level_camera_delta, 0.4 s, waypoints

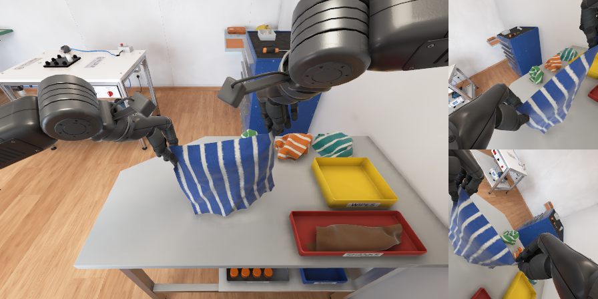R 105 246 324, 25 97 7, -28 0 96, 0, tips 14 45 123, 23 52 126, 4 47 125, -13 47 122, -28 49 109. L -115 327 327, 33 94 -8, -23 0 -97, 0, tips 13 -40 125, 19 -51 126, 4 -50 126, -13 -47 122, -27 -49 110. Base. Head 0 40. Camera 574, 0 68 73, 100 0 0

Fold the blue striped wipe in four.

R497517480496514516500t504519491i497485494m500496497r500500500l500501500 L478465477505491525500t505475490i500515494m501506497r500500500l500500500
